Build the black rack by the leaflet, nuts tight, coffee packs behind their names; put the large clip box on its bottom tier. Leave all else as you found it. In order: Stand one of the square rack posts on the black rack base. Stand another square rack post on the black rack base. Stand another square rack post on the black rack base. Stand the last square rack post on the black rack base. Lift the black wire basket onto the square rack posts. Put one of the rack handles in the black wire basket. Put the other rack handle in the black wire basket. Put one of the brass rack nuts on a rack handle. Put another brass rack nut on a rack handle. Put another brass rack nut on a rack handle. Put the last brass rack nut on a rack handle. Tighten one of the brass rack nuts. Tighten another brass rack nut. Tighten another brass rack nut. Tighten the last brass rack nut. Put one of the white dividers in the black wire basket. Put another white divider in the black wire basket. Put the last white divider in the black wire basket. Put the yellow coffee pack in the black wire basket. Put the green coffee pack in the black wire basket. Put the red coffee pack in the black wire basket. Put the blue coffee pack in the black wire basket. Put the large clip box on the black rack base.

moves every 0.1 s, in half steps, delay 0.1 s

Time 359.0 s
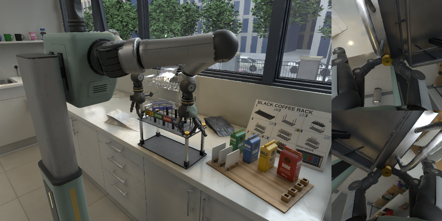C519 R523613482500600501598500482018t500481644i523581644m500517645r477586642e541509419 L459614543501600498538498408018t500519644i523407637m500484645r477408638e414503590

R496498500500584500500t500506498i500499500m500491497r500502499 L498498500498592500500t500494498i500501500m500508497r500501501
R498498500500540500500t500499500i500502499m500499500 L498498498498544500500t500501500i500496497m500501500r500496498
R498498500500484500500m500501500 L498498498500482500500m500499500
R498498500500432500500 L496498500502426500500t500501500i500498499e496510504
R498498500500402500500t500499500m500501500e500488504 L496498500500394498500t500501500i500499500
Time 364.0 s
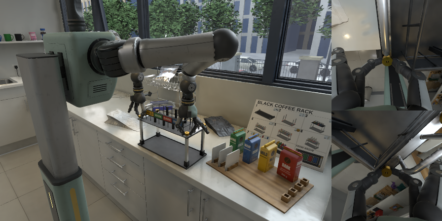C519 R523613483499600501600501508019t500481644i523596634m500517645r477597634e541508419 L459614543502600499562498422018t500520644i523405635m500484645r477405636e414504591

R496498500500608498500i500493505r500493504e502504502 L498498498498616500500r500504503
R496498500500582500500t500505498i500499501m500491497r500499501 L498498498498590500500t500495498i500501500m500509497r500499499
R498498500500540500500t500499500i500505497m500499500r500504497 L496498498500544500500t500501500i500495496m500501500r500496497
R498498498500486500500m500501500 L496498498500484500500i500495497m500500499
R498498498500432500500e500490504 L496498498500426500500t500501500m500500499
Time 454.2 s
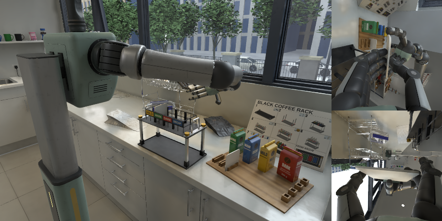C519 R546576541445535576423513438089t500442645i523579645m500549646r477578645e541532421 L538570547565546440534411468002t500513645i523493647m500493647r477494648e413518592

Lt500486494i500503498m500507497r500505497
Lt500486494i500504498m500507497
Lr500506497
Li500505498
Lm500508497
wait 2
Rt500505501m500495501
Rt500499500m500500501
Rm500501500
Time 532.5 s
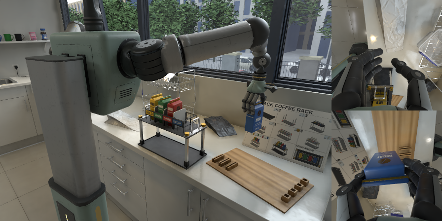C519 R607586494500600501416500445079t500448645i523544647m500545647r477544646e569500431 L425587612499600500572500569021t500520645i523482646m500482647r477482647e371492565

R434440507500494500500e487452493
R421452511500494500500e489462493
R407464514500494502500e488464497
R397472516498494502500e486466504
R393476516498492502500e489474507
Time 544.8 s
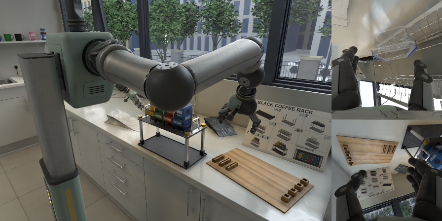C519 R565579430509587549422476557098t500441645i523557647m500557647r477557647e499525353 L452628652578562510503481598126t500576645i523426647m500426647r477399631e354534600

L511542511489476473500
L517538506485482472500
L519530504485488474500
L514526500490492481500
L508514499495496489500
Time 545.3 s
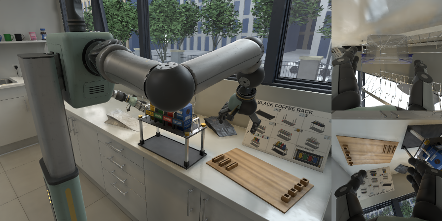C519 R565579430509587549422476557098t500441645i523557647m500557647r477557647e499525353 L456638656588544518481496598126t500576645i523426647m500426647r477399631e361551597

hold
L500500498
hold
hold
L498498500
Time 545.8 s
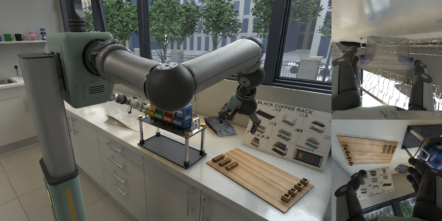C519 R565579430509587549422476557098t500441645i523557647m500557647r477557647e499525353 L457640656590540519479499598126t500576645i523426647m500426647r477399631e364556595

hold
L496498502
L494498503
hold
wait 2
L508508503
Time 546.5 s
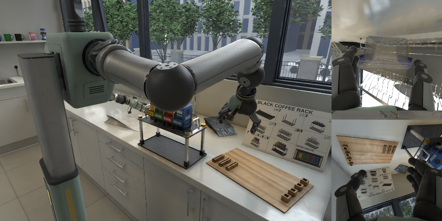C519 R565579430509587549422476557098t500441645i523557647m500557647r477557647e499525353 L457640656590540519479499598126t500576645i523426647m500426647r477399631e364556595

L519518506500502500500
L525520503
L523516504
L521516504
L519514504
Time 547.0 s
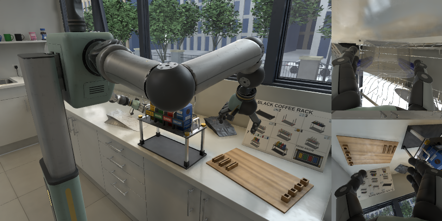C519 R565579430509587549422476557098t500441645i523557647m500557647r477557647e499525353 L462645658590540518481499598126t500576645i523426647m500426647r477399630e371561593

L519512504
L518512502500500500500
L510508501
hold
hold
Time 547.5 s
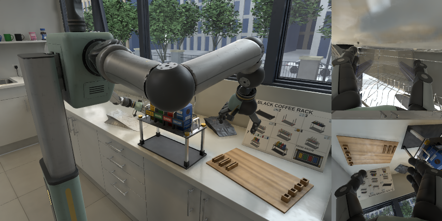C519 R565579430509587549422476557098t500441645i523557647m500557647r477557647e499525353 L467648658590540518481500598126t500576645i523426647m500425647r477398630e379567590

Lt500498500i500502500m500502500r500499499
Lt500495500i500506500m500506500
L500498498t500492500i500509500m500509500
Lt500490500i500510500m500510500
Lt500501500i500510500m500498500
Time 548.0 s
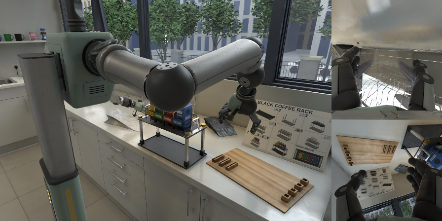C519 R565579430509587549422476557098t500441645i523557647m500557647r477557647e499525353 L466648659590540518481499598125t500572645i523432647m500429647r477399630e379567590

Lt500488504i500507502m500509503r500501500
Lt500474506i500516504m500520505r500503502
Lt500461506i500524505m500529505r500506505
L498496498i500525504r500507506
L498486500t500461504i500525503m500528504r500508506
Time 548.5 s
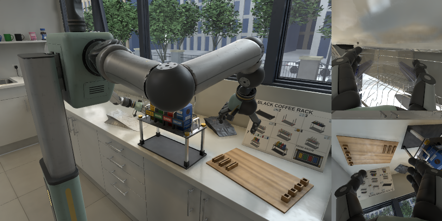C519 R565579430509587549422476557098t500441645i523557647m500557647r477557647e499525353 L466648658590540518481500598122t500572645i523436648m500432647r477402633e379567590

L498474500i500525502m500527503r500507505
L498468500r500506505
L498468498m500528503r500507504
L498470498
L498474498r500506504e495478511
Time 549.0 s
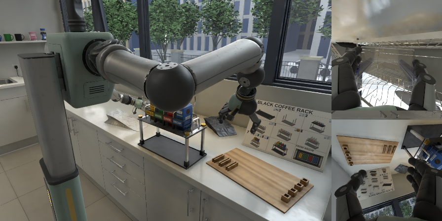C519 R565579430509587549422476557098t500441645i523557647m500557647r477557647e499525353 L466642659590540518480499598121t500572645i523437647m500433647r477406636e374561594

L498482498
hold
L498498498500500498500
hold
L496496498
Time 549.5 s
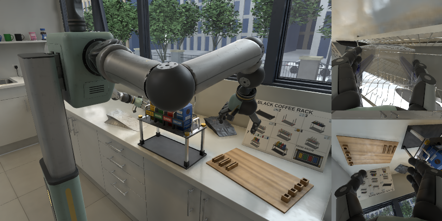C519 R565579430509587549422476557098t500441645i523557647m500557647r477557647e499525353 L467640659590540518481500598121t500572645i523436647m500433647r477411640e372557596

L494486497
L490478497
L486474498
L485472496
L487474495
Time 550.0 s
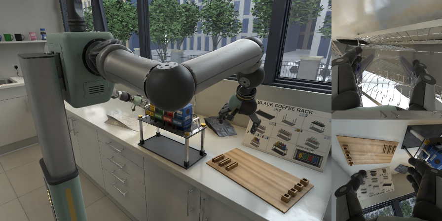C519 R565579430509587549422476557098t500441645i523557647m500557647r477557647e499525353 L464635658590540518480500598121t500572645i523436647m500433647r477411640e369554597

L487478495
L492486497
hold
hold
hold
L479494488m500526503
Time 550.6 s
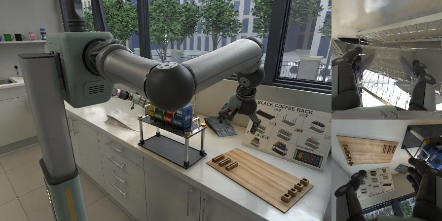C519 R565579430509587549422476557098t500441645i523557647m500557647r477557647e499525353 L463632658590540518481500598121t500572645i523436647m500433647r477411640e365550598

L459490478
L447488476
L445486472
L445486472
L447488472
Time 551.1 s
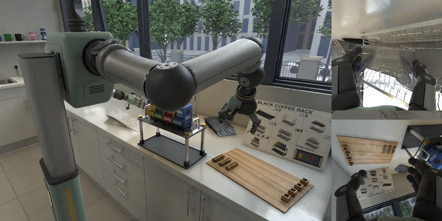C519 R565579430509587549422476557098t500441645i523557647m500557647r477557647e499525353 L453630653590540518480499598121t500572645i523436647m500432647r477411640e354545597

L442486468500504498500
L438482465500508498500
L437480463500510498500
L435480461500512498500
L433480459500512498500
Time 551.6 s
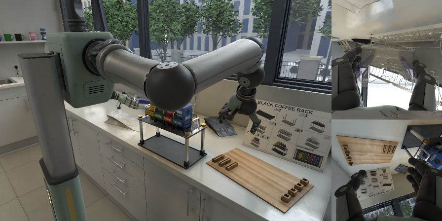C519 R565579431509587549422476557098t500441645i523557647m500557647r477557647e499525353 L439627645591540515484500599121t500571645i523436647m500432647r477411640e341537594

L433486457500512498500
L433490455500512498500
L428492454500514498500
L428494452502516498500
L426498450502516498500
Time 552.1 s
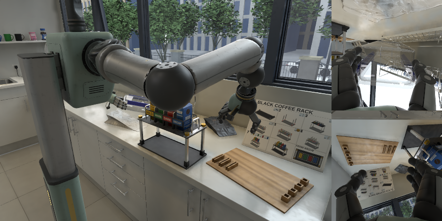C519 R565579430509587549422476557098t500441645i523557647m500557647r477557647e499525353 L419623632592539504496500600118t500569646i523436647m500433647r477414642e331530590

L428500452500516498500t500468500i500526501m500522501r500497498
L430500453500514500500t500482496i500515498m500515498
L443500462500512500500t500528496i500482497m500485497r500482487
L471500479t500528497
L493500493t500523497i500485498m500486498r500488491
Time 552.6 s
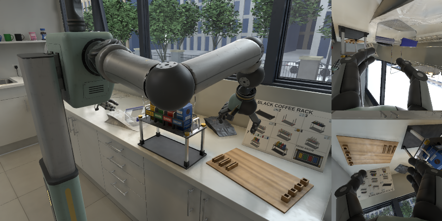C519 R565579430509587549422476557098t500441645i523557647m500557647r477557647e499525353 L400623620592539492510499600055t500535648i523463648m500462649r477413641e326525587

Lt500501497i500500498m500500498r500495496
Lt500498498i500502499m500501499r500496496
Lt500501499i500496500m500496499
L498498498t500506500i500493501m500492500
Lt500506500i500494500m500494500r500497498
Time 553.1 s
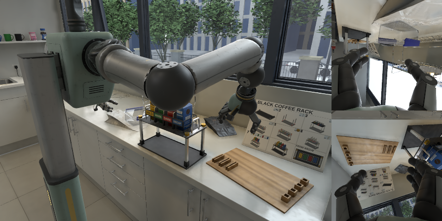C519 R565579431509587549422476557098t500441645i523557647m500557647r477557647e499525353 L399623619592539491511499599088t500554645i523448646m500448647r477401632e326526587

Lr500498498
Lr500496496
hold
hold
Lr500499499
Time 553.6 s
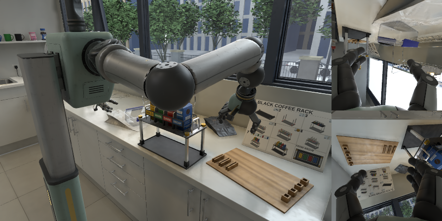C519 R565579430509587549422476557098t500441645i523557647m500557647r477557647e499525353 L399623619592539491511499599098t500559645i523442647m500442647r477399630e326526587

hold
hold
hold
B500497501
B501486504
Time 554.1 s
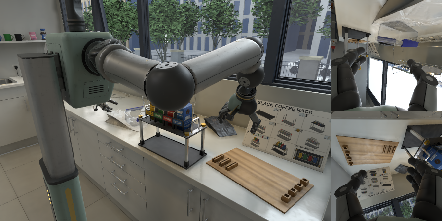C519 R565579430509587549422476557098t500441645i523557647m500557647r477557647e499525353 L399623619592539491510499599099t500559645i523442647m500442647r477398629e326526587

B502472509
B503459514
B503449517
B504442518
B504441518
